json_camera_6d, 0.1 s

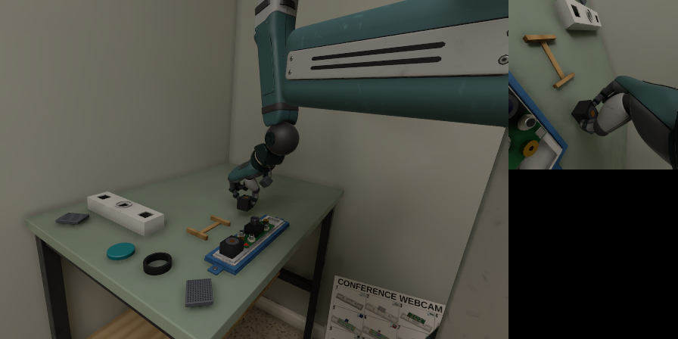R -25 84 732, 10 80 59, -90 -18 40, 17, tips 15 24 124, 15 68 126, 7 44 65. Base. Camera 1133, 8 -96 -26
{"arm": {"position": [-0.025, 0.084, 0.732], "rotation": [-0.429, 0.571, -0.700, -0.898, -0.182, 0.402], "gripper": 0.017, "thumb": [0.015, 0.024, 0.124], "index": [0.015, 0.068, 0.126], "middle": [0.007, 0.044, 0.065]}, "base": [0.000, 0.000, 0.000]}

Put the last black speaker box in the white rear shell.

{"arm": {"position": [0.012, 0.091, 0.712], "rotation": [-0.474, 0.557, -0.682, -0.873, -0.199, 0.445], "gripper": 0.002, "thumb": [0.016, 0.035, 0.122], "index": [0.017, 0.059, 0.123], "middle": [0.007, 0.045, 0.063]}, "base": [0.000, 0.000, 0.000]}
